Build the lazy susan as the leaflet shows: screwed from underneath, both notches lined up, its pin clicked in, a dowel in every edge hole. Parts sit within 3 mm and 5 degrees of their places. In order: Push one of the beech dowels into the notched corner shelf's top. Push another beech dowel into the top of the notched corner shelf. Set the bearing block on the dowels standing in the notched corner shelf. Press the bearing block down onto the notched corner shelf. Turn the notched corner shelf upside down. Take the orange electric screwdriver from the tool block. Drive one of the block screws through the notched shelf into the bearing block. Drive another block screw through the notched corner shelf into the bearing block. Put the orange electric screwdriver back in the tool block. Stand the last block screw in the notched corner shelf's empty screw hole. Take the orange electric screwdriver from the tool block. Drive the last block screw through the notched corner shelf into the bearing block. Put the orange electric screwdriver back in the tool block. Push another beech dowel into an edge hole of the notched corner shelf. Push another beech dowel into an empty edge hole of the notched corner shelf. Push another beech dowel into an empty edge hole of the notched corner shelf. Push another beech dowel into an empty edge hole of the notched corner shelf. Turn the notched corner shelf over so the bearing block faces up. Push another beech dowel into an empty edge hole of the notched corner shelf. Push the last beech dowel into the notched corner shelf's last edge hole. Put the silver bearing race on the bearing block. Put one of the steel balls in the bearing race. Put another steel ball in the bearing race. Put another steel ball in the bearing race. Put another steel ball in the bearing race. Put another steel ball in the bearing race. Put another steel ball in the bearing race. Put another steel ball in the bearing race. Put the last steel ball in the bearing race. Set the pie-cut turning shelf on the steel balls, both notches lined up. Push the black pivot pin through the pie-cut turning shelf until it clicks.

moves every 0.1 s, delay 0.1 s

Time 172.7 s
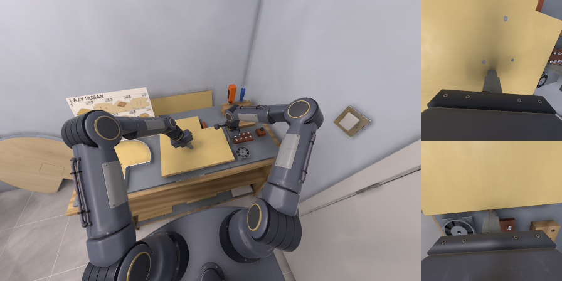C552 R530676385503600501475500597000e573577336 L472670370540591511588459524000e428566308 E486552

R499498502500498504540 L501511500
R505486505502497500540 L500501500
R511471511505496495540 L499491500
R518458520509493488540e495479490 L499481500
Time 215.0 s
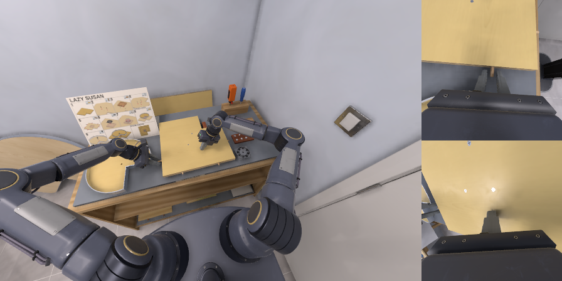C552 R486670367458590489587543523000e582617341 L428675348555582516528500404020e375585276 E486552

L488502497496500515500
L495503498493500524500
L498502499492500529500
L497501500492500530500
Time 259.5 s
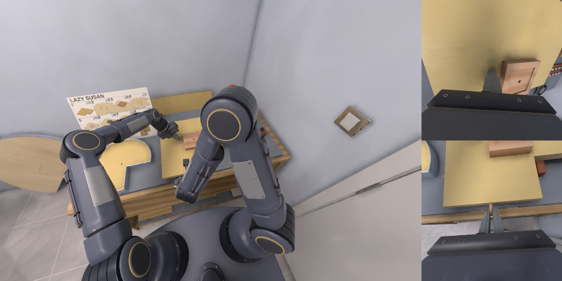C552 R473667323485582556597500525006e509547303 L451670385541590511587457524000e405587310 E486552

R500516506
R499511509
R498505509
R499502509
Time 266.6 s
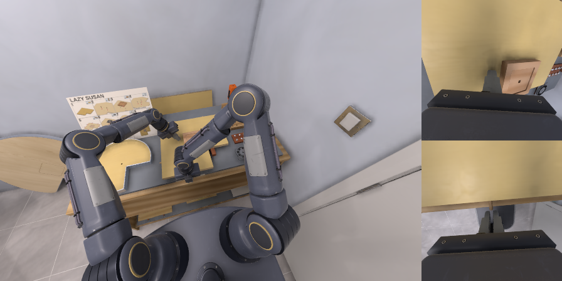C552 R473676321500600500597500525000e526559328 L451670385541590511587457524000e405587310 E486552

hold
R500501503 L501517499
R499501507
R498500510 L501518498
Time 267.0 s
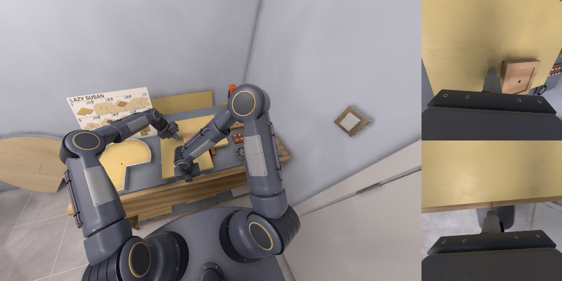C552 R473676322500600500597500525000e526559328 L452670385541590511587457524000e405587310 E486552

R498500510 L501519497
R497500513 L501519496
R497500516 L502520495
R496500518
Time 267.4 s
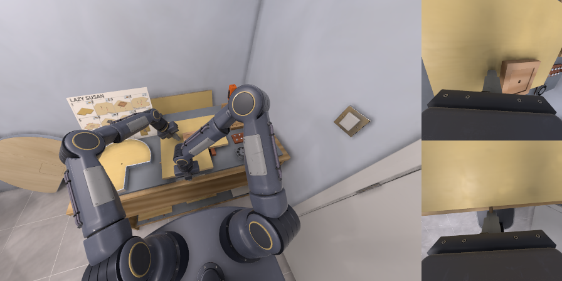C552 R473676324500600498597500525000e526561329 L451670385541590512587457524000e405587310 E486552

R495500520 L502521494
R495500520 L502521493
L503522492
hold
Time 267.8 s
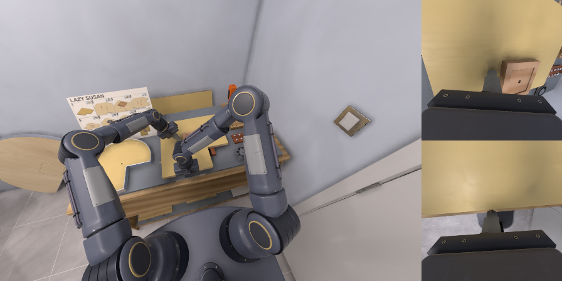C552 R472676326501600497597500525000e527562331 L451670386541590514587457523000e405587310 E486552

hold
hold
hold
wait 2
R498500508 L503520492
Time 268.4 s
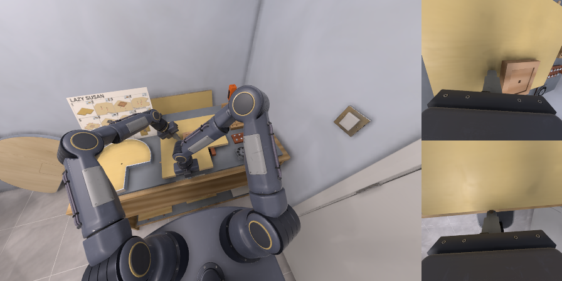C552 R472676326501600497597500526000e527562331 L451670386541590515587456523000e405586310 E486552

R501498501504501502540 L503516494
R505489498503500501540 L503509496
R509477498502500500540 L502501497
R515463502501500500540e530480488 L502490498
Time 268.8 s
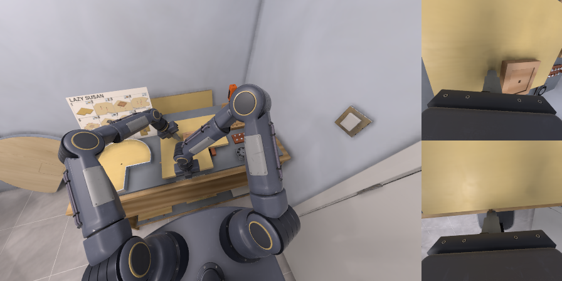C552 R473674325500600499597500525000e528559327 L452670385541590512587457524000e406586309 E486552

R523453508501500500540e542478485 L501477496
R535458516500500500540 L494465490500500501500
R544471522500500500540 L485462481499500502500
R551484527500499500540 L473465469499500504500
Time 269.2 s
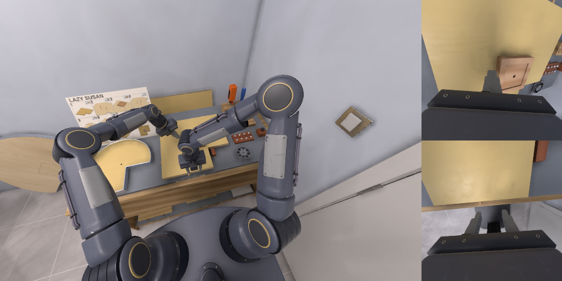C552 R483657329500600500597500525053e544551320 L451662382540591511588458524000e406581306 E486552

R554495528500499500528 L464471457499500505500
R555500529 L459474452498500506500
R555501529 L459476451498500506500e484471456
R555501530 L460478453498501506500
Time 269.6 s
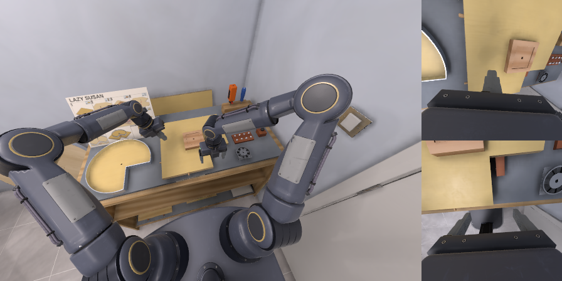C552 R505653341499600500597501526096e562547313 L437648366534594509590465525000e399565289 E486552

R555500530 L462480456498501505500
R556500530e524505493 L470483464498500504500
R554503529 L480489475499500503500
R548514526 L490494487
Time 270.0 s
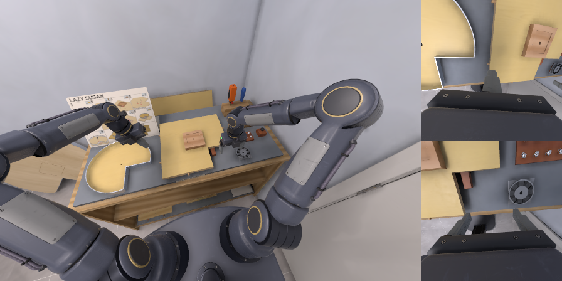C552 R529653355499600500597501526096e573548309 L421639348527596507593472525000e396555272 E486552

R539524520
R528526515 L499500499499500500500
R518522509
R508512503
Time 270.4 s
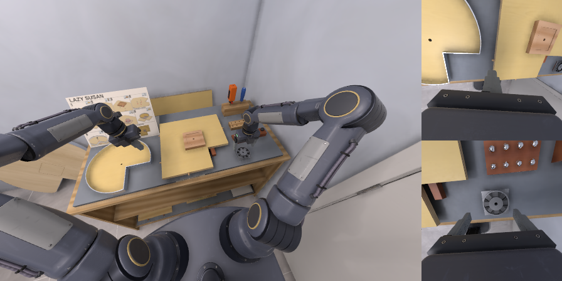C552 R546662364499600500597501526096e579554312 L418638345525596507593474525000e396553268 E486552

hold
hold
hold
hold
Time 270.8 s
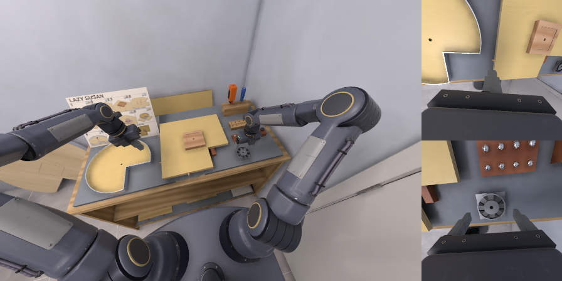C552 R548665365500600500597500526096e580555314 L418638345525597506593474525000e396553268 E486552

hold
hold
R499499498
hold
hold
R500499499
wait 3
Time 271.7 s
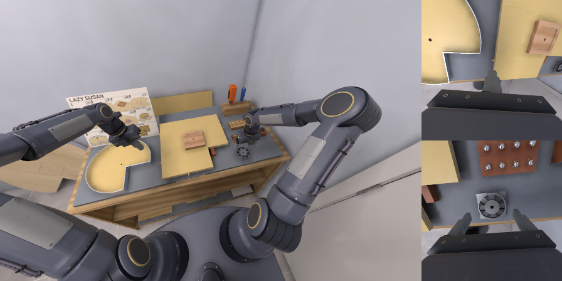C552 R548665365500600500597500526096e579555314 L418638345525597506593474525000e396553268 E486552

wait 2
R500509499500499500500
R501518499
R501521499
R501520499
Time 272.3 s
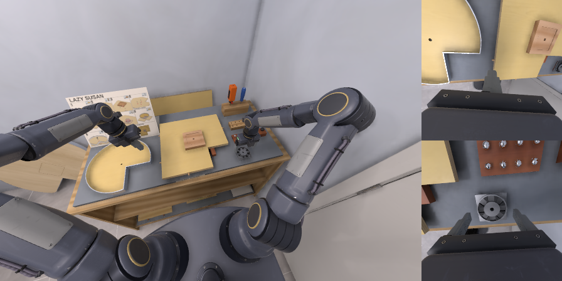C552 R548670365500600500596500527096e579557316 L418638345525597506593474525000e396553268 E486552

R500518498
R500514499
R500508499
R500502499500500500500
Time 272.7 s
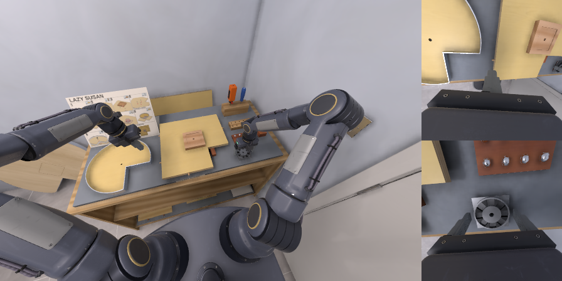C552 R548677365500600500596500527096e579561320 L418638345525597506593474525000e396553268 E486552

hold
hold
R500499499500500500474
hold
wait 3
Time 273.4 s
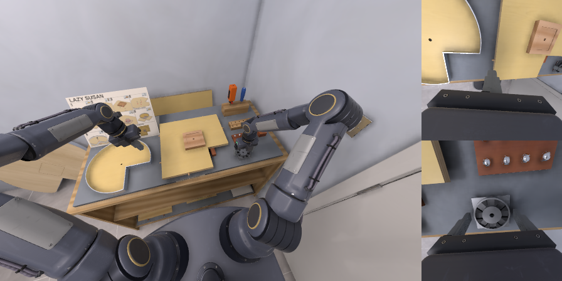C552 R548677365500600500596500527090e579561321 L418638345525597506593474525000e396553268 E486552

hold
R500497499
R497486500e502496495
R492473501
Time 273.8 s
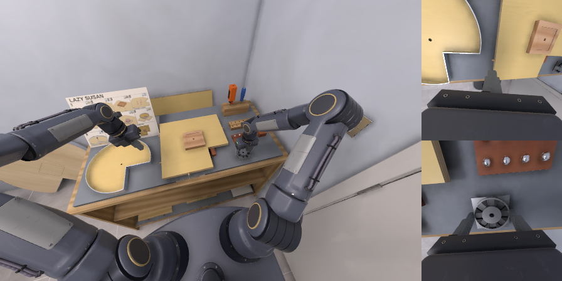C552 R548676365500600500596500527081e579561320 L418638345525597506593474525000e396553268 E486552

R483461504
R472456506
R460467508
R450481511
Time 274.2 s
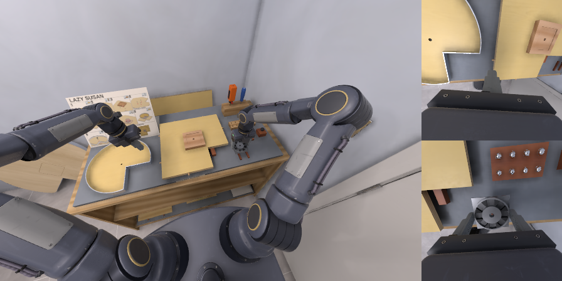C552 R539660367500600500596500526081e577555316 L418638345525597506593474525000e396553269 E486552

R446493512
R443497513e471514526
R445499512e470516526
R445499512e466516524
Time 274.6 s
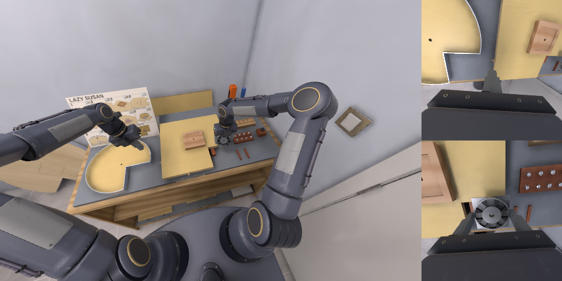C552 R515657372500600499596500527081e565558324 L418638345525597506593474525000e396553268 E486552

R444499512e462517522
R443500512
R445501512
R448503511
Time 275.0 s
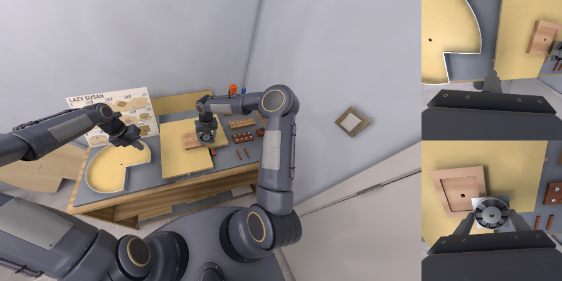C552 R491658378500600499596500527081e550565333 L419638345525597506593474525000e396553268 E486552

R457507509
R471510506
R486506503500501501500
R496501501
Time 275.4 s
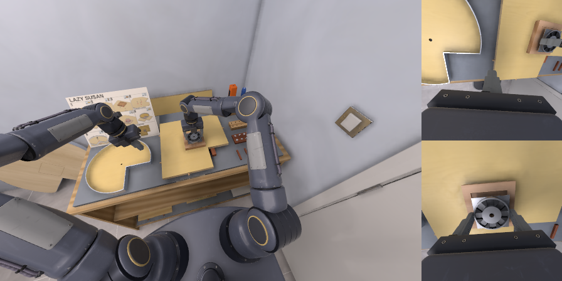C552 R475661381500600499596500526081e535573338 L419638345525597506593474525000e396553268 E486552

hold
R501499499
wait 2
R502499499
hold
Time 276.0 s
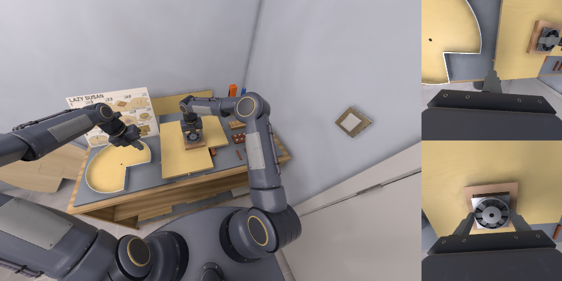C552 R474661382499600499597501526081e533574338 L419638345525597506593474525000e396553268 E486552

hold
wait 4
R501503501
R501507503501499499500
R501508502
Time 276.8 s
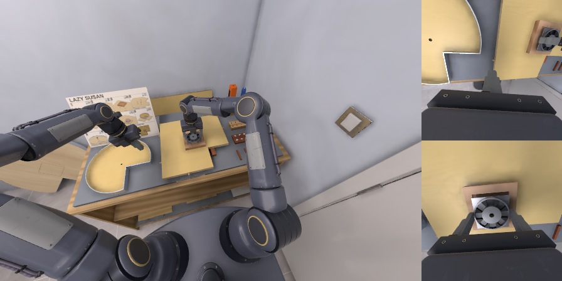C552 R474662382499600499597501526081e534574339 L419638345525597506593474525000e396553268 E486552

R500506500500500500500
R501503499
hold
hold
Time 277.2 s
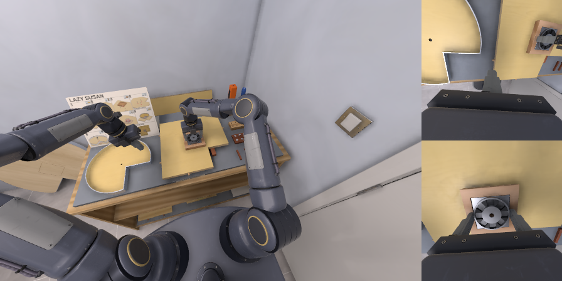C552 R475665383500600500597500526081e533576339 L419638345525597506593474525000e396553268 E486552

hold
hold
R500499499500500500513
hold
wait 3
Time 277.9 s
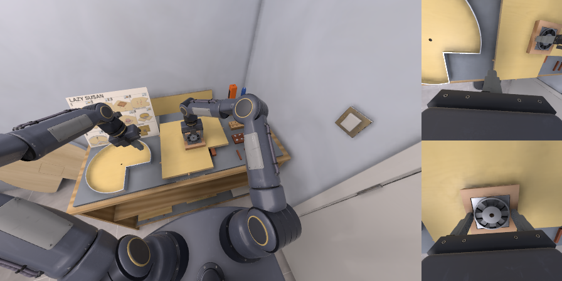C552 R474665383500600500597500526094e533576339 L419638345525597506593474525000e396553268 E486552

hold
R502493500
R504482500
R517477501500500500460
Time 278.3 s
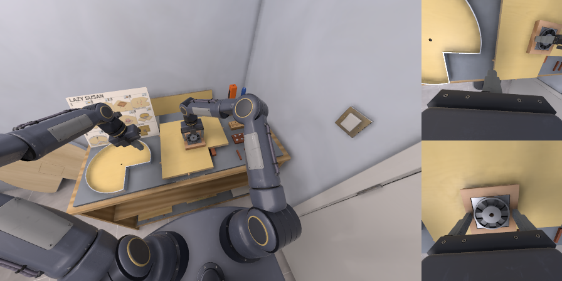C552 R475664383500600500597500526094e533575339 L419638345525597506593474525000e396553268 E486552

R538484502500500500460e530488496
R555492504500500500460e542488495
R563497505e543489492
R564498505500500500500e541490490
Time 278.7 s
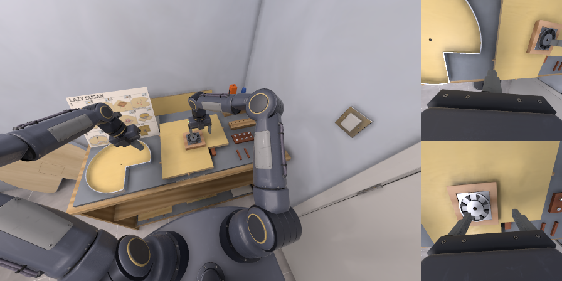C552 R489657384500600500597500526094e544570337 L419638345526596506593474525000e396553268 E486552

R565499505500500500460e540492489
R565499505500500500460e537494488
R564500504500500499469e534496487
R561506504
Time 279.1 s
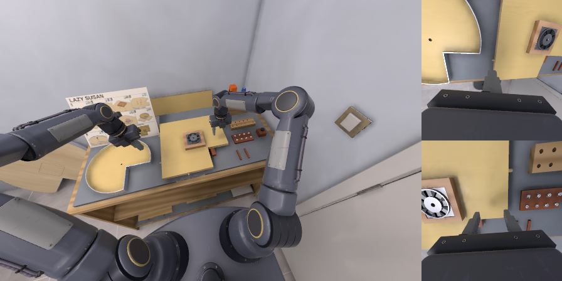C552 R516657387499600500596501526054e562565332 L418638345525596506593474525000e396553268 E486552

R553517504
R541524503
R526525502
R513518500
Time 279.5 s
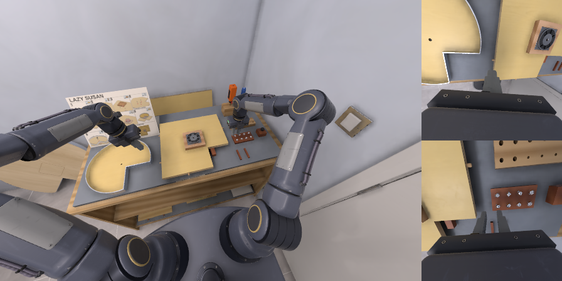C552 R539663389500600500596500526023e572567329 L418638345525597506593474525000e396553268 E486552

hold
hold
hold
hold
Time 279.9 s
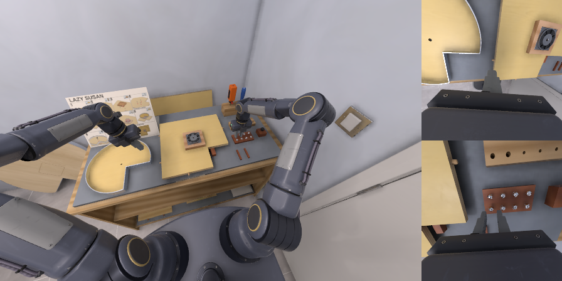C552 R542668389500600500596500526023e574569330 L418638345525597506593474525000e396553268 E486552

hold
R499499499
hold
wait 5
R500509499
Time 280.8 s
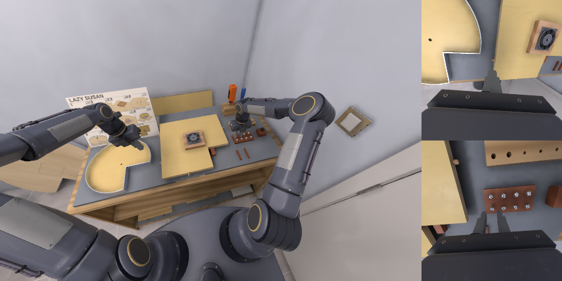C552 R542668389500600500596500526023e574569330 L418638345525597506593474525000e396553268 E486552

R500519499501500501500
R500521500
R501517499
R501509499
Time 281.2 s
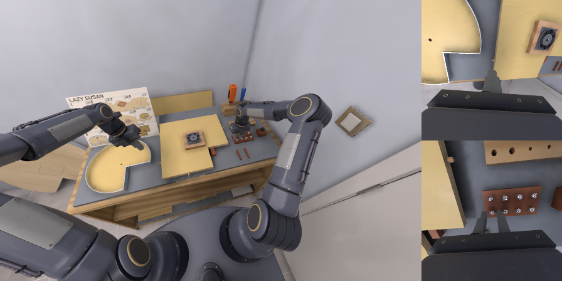C552 R542674389499600501596500526023e574572332 L418638345525597506593474525000e396553268 E486552

hold
hold
R500499499500500500477
hold
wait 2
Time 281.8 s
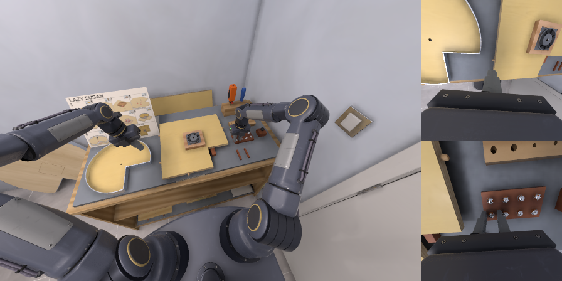C552 R542677389500600501596500526023e573573333 L418638345525597506593474525000e396553268 E486552

hold
hold
R499497499
R497485499
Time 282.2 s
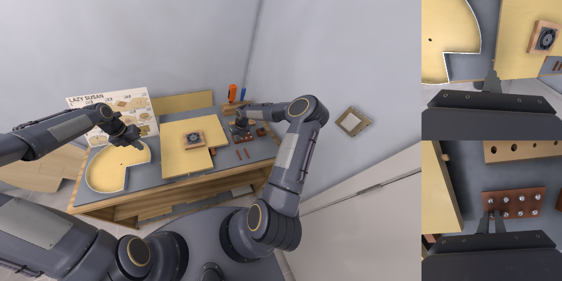C552 R542677389500600501596500526012e573573333 L418638345525597506593474525000e396553268 E486552

R492470498
R481457497e494483491
R468452496e488483493
R453464495
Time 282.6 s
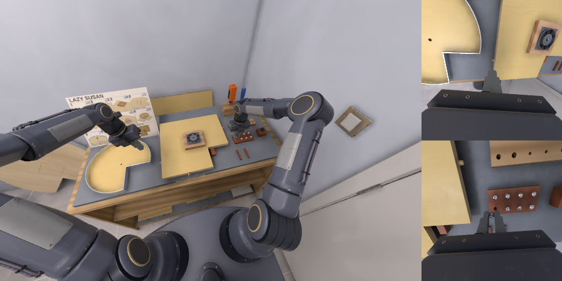C552 R537666389499600501596500526012e572568329 L418638345525597506593474525000e396553268 E486552

R440481493500501500500
R434493492
R433498492
R432500492e460511515
